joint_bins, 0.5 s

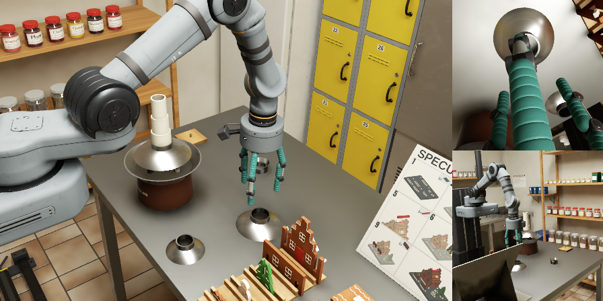R joints 20 -21 53 105 -6 26 -10, 572 -46 1000, -1 0 -100, 7 -100 0, 85. Torso joints 977. Base. Camera -31 -774 1748, 47 68 -56, 82 -57 1

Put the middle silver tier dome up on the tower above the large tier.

129 133 157 109 131 117 124 175 128 128 128 128
